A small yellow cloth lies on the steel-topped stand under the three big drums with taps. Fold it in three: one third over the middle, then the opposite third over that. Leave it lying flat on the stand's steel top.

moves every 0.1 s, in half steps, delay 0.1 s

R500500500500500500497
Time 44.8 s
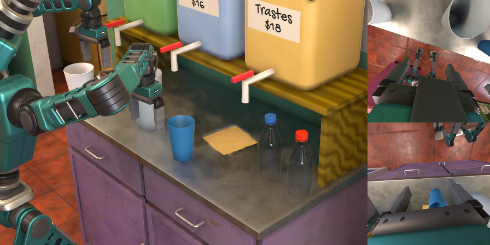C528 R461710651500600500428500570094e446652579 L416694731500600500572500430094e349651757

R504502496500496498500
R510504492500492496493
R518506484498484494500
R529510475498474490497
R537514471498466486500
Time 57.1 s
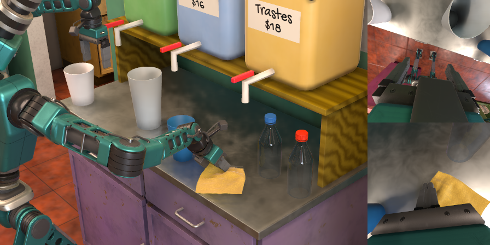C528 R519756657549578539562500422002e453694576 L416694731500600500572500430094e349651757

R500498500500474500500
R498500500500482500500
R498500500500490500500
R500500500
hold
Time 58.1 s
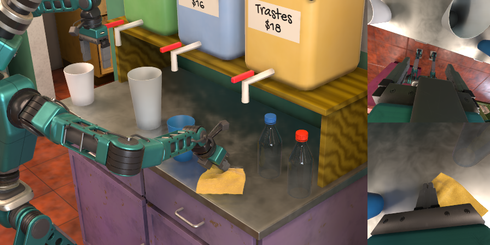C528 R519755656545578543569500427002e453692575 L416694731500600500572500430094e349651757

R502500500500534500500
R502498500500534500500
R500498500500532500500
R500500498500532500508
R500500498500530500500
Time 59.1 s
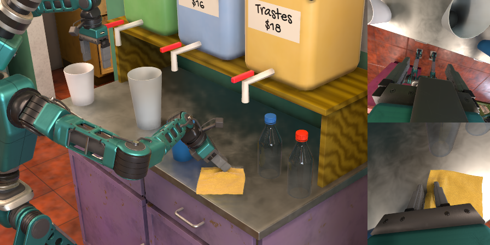C528 R518752656561578513520500402028e456699582 L416694731500600500572500430094e349651757

R473474473500510500500
R459480459500508500511
R451484447500508500500
R449486445500506500505
R459490455500504500500
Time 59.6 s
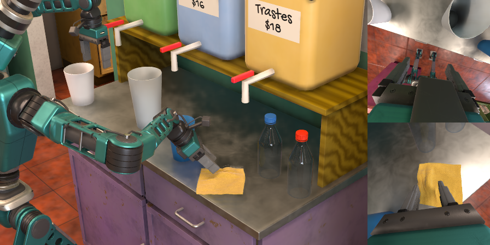C528 R508747646562578508512500401051e452690575 L416694731500600500572500430094e349651757

R471494469500504502500
R486498486
R496500496
hold
hold
R518510502498502500500
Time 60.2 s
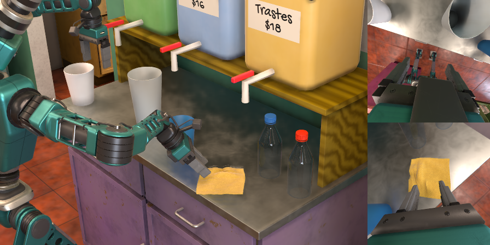C528 R503746640562578507510500401051e448681569 L416694731500600500572500430094e349651757

R536520505500506500500
R550530505500508500500
R556534505500510500500
R542534505
R524528503
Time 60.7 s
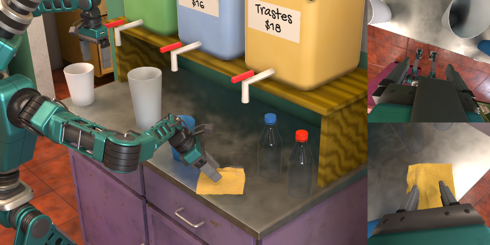C528 R513752641562578503504500400051e452690574 L416694731500600500572500430094e349651757

R510518498
R504512500500498498500
R504506500500492498500
R508506500500484500500
R516506502500474502500
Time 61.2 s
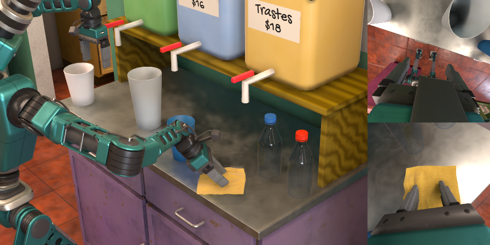C528 R517756642563578504506500400051e452693575 L416694731500600500572500430094e349651757

R518506502500468502500
R518506500500466500500
R518506500500466500500
R518506500500466502500
R518504500500468502500
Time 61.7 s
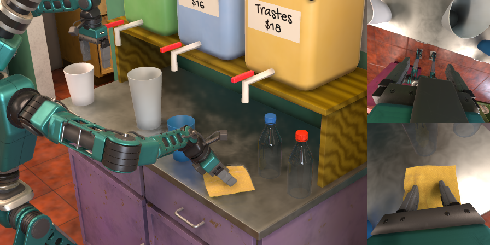C528 R521756642559578521534500406051e451688573 L416694731500600500572500430094e349651757

R514500500500476500500
R506490498500486500492
R486478494500498500500
R466466487500508500479
R444468479500518500500
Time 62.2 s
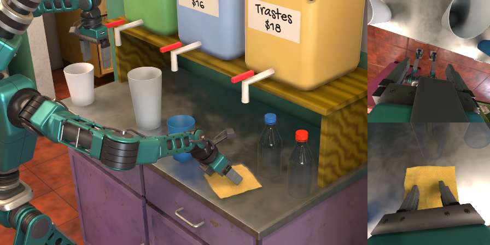C528 R522753641554578531549500413043e448682570 L416694731500600500572500430094e349651757

R433474472500522500485
R439480477500520500500
R456486483500514500500
R478494492
hold
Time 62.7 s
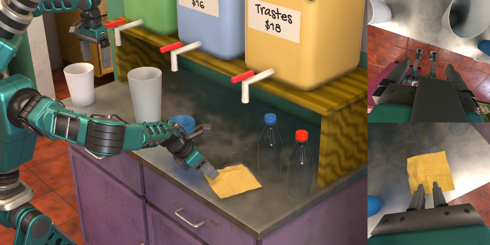C528 R508747636559578522535500406023e443672566 L416694731500600500572500430094e349651757

hold
hold
R508504516
R517508534498500500500
R529512555
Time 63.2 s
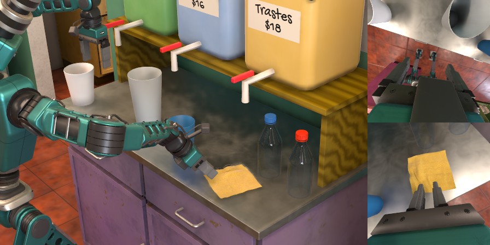C528 R509748639559578521535500406023e445676567 L416694731500600500572500430094e349651757

R536514569498498498497
R536516571496498498497
R537518565496498498500
R531520547
R525524527
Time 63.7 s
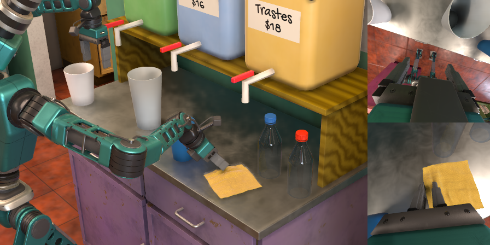C528 R518752656559578520536497407020e454695578 L416694731500600500572500430094e349651757

R516522510
R506518504
R500514500
R500510500500498500496
R500510498500498500500
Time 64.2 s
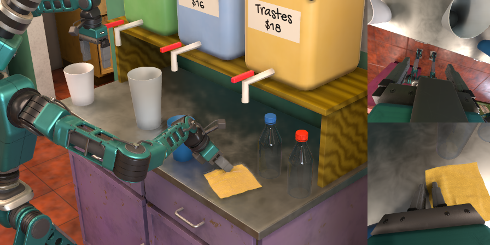C528 R521756658560578521536497407020e455701582 L416693731500600500572500430094e349651757

R502510496500500500491
R500510496502500502500
R500510494502500504496
R502510494
R500510494502500502495
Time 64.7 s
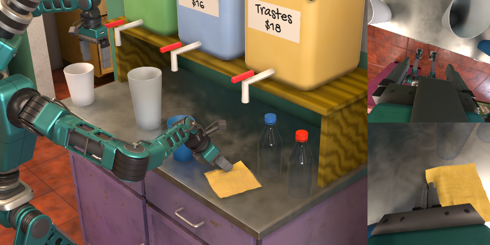C528 R521756657560577521537498407006e455700581 L416694731500600500572500430094e349651757

hold
R500510494
hold
hold
hold
R500504494500500502500
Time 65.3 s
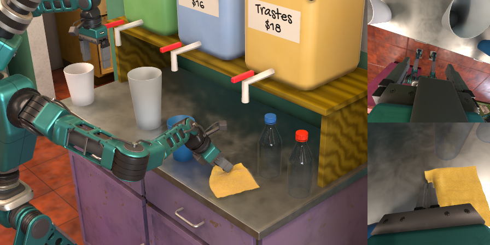C528 R522756656560577522537499407002e455699580 L416694731500600500572500430094e349651757

R500496492504500504500
R502486490508500506500
R504476486512500506500
R506476482518500506500
R509480476524500509500
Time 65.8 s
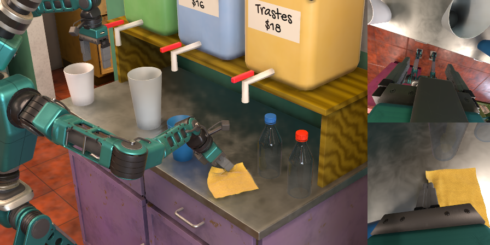C528 R522753654557578527536505407002e454696578 L416694731500600500572500430094e349651757

R513486472528500511500
R511492470528500513500
R511502470528500513500
R511510472528500511500
R511514476524500509500
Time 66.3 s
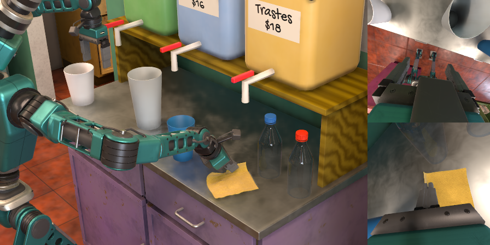C528 R525751646548573548534535413002e449684571 L416694731500600500572500430094e349651757

R508516480518500506500
R504514486512500504500
R502510492506500502500
R500506496
hold
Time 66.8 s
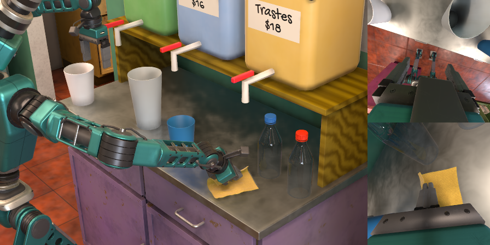C528 R527754642546569556532546417002e449684571 L416694731500600500572500430094e349651757

R500500500
hold
R500500502502500500510
R500500502502500500508
R500500500
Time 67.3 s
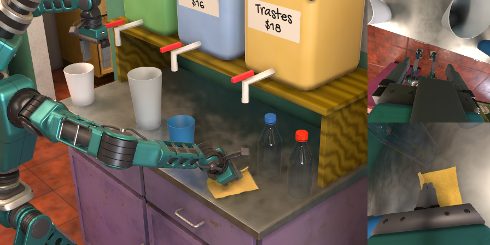C528 R527754642545569557532547418002e449684571 L416694731500600500572500430094e349651757

hold
hold
hold
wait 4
R500500500500500500491
hold
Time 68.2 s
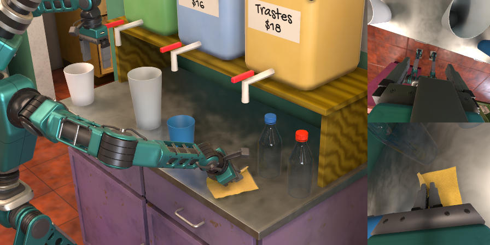C528 R527754642545568557532547418009e449684571 L416694731500600500572500430094e349651757

hold
hold
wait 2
R500498500
R500488498500504500500
R500476498500506500500
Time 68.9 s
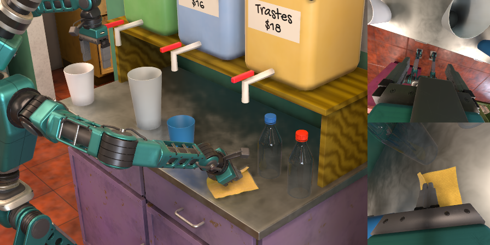C528 R527754642545568557532547418002e449684570 L416694731500600500572500430094e349651757

R502468496500508500500
R504472490500512500500
R506488480500514500500
R509506476500514500500
R508520478
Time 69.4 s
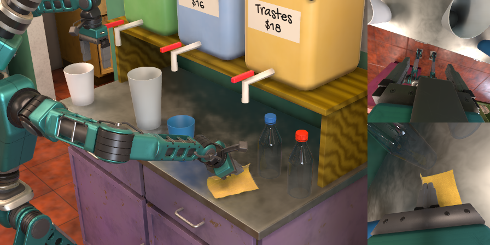C528 R528748638552568552523547415002e447679569 L416694731500600500572500430094e349651757

R504524488500504500500
R500520504
R494516514
R494512518
R494508516
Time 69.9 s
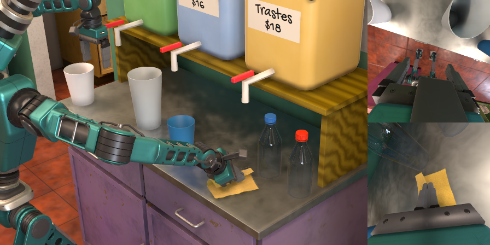C528 R528753638553568550520547414002e448681570 L416694731500600500572500430094e349651757

hold
hold
hold
R500488498500500504500
R502476498498502506500
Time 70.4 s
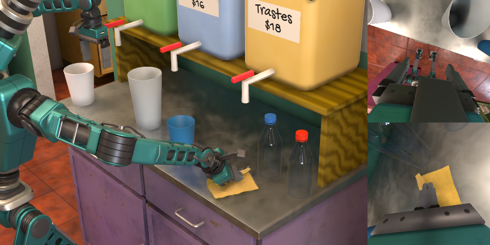C528 R528754640553568550520547414002e449682570 L416694731500600500572500430094e349651757

R502468496498502508500
R504468492498504508500
R508484480498506506500
R511502470500506502500
R511518472500504500500
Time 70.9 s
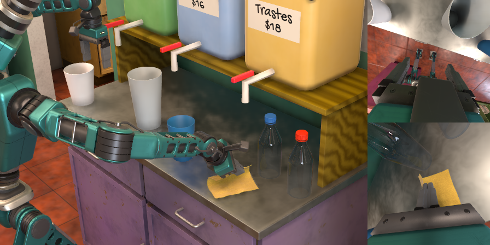C528 R529747637550573547515546413002e448679569 L416694731500600500572500430094e349651757

R508526480
R502526498500502500500
R496518512
R492514518
R494510516
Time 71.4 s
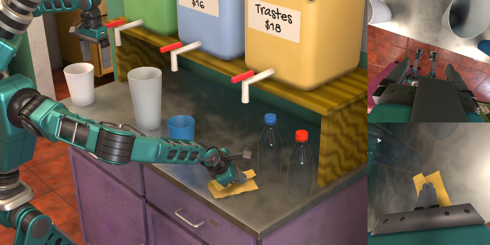C528 R530753634551573546513546412002e448681570 L416694731500600500572500430094e349651757

R498506510
hold
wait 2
R500500500500500500510
hold
hold
